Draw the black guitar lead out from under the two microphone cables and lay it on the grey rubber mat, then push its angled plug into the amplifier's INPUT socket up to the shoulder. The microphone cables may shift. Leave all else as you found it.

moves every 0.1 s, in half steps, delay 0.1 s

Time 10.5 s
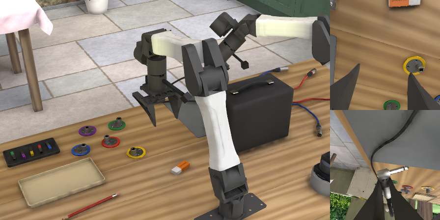C532 R529708633436577492545529416012 L493706563502600499415501447075

R600448453449488494500
R576422455456492506500
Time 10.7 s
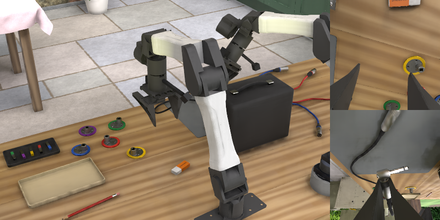C532 R544711628448580470553503415012 L493706563502600499415501447075

R554412458466496514500
R535412467481498517500
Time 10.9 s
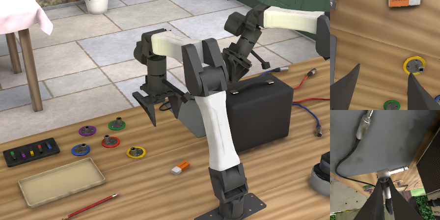C532 R552706624449574456555489417012 L493706563502600499415501447075

R525426474493498514500
R522452470
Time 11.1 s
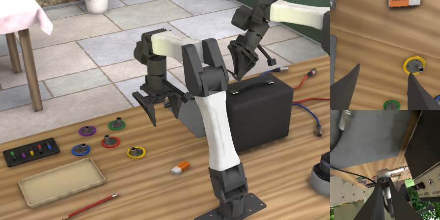C532 R555699621446568451556486418012 L493706563502600499415501447075

R524476463497500505500
R522486470
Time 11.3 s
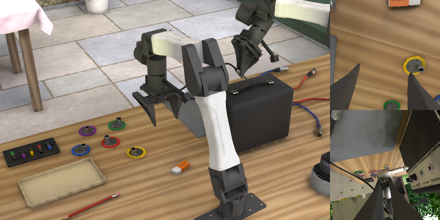C532 R556695619445567450557487419012 L493706563502600499415501447075

R511486477
R502482483
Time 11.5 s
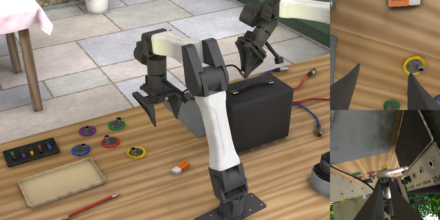C532 R559695616445567450556485419012 L493706563502600499415501447075

hold
hold
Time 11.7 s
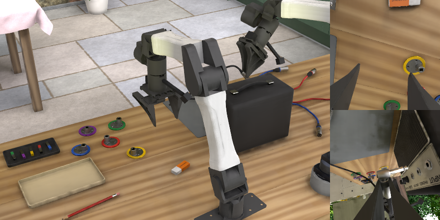C532 R560696615445567450556485419012 L493706563502600499415501447075

hold
hold
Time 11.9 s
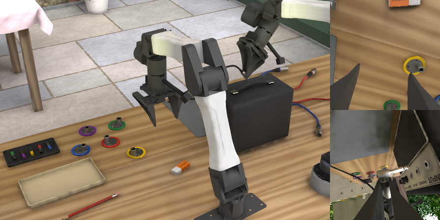C532 R561695615445567450556485419012 L493706563502600499415501447075

hold
hold
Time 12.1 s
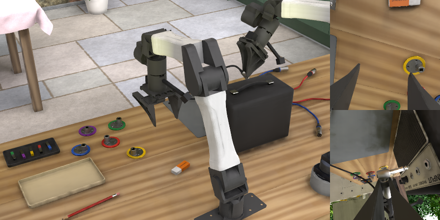C532 R561695615445567450556485419012 L493706563502600499415501447075

hold
hold
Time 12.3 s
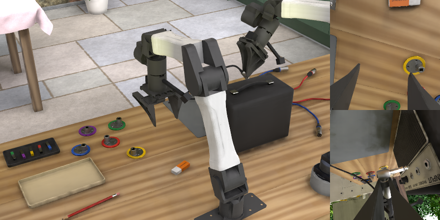C532 R561695615445567450556485419012 L493706563502600499415501447075

hold
hold
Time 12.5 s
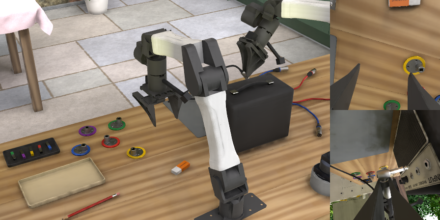C532 R561695615445567450556485419012 L493706563502600499415501447075

hold
R499482488499498504500
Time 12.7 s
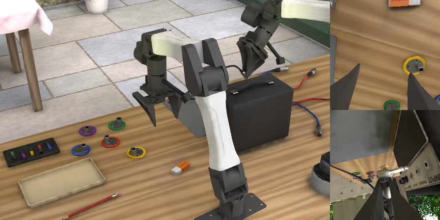C532 R561695615445567450556485419012 L493706563502600499415501447075

R502482483497498503500
R507480480
R509482477495498503500
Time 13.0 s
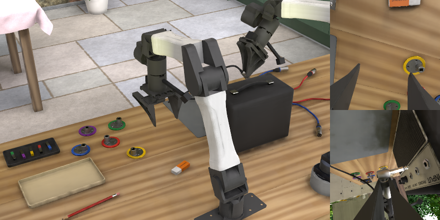C532 R561695614445567450556485419012 L493706563502600499415501447075

R508482475
R507482476497498503500
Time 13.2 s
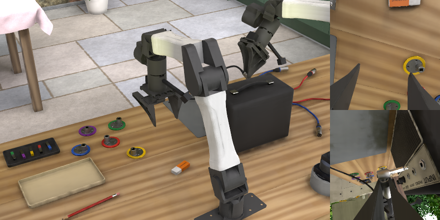C532 R562695613446566449557484419012 L493706563502600499415501447075

R504482483497500503500
hold
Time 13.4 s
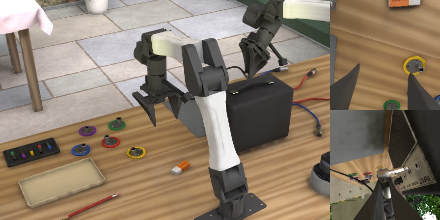C532 R562695611446566448557482420012 L493706563502600499415501447075

R500484490
hold
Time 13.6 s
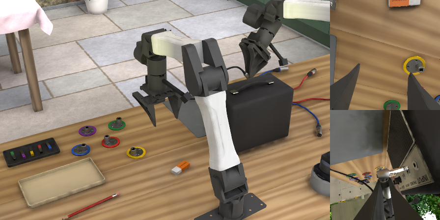C532 R563695611446566447556482419012 L493706563502600499415501447075

hold
R503482487
R505482485
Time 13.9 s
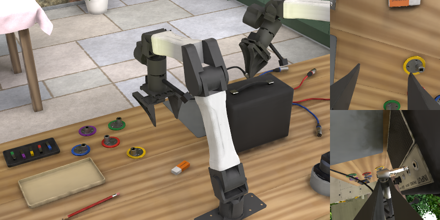C532 R563695611446566447556482419012 L493706563502600499415501447075

R504482483
R502484483
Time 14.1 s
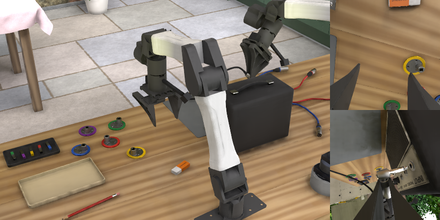C532 R564695610446566447556481419012 L493706563502600499415501447075

R504482474497498503500
R509482467492498500500
